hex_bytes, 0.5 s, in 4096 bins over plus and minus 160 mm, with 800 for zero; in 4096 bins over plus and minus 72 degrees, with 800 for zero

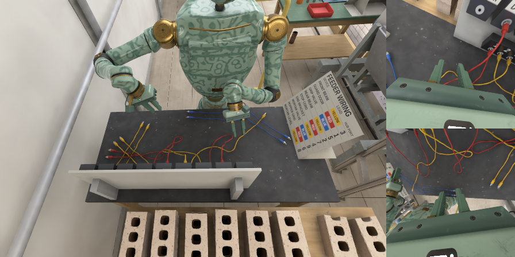R -212 655 493, 35 94 1, -94 35 -5, 26. L 162 794 433, 15 75 -64, -98 1 -21, 32. Base. Camera 969, -6 86 51, 100 7 0

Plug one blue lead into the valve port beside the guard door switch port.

800800800800800800C4570423096393F756677B46800800800
